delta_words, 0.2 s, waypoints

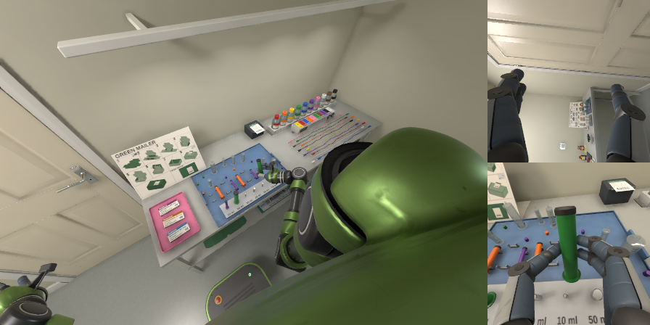R 100 760 557, -50 45 74, 83 0 56, 19, tips 0 -18 145, 12 18 146, -12 18 147. L -642 511 24, -92 0 39, 0 100 0, 126, tips 0 75 145, 12 -74 147, -12 -74 147. Base. Head -33 52. Camera 899, 0 78 62, 100 0 0

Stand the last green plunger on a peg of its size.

R right 29 down 1 near 9 tipaway 10 cw 1 tipleft 7 close 15t500518492i500485494m500484494 L right 0 tipaway 0 B500500500
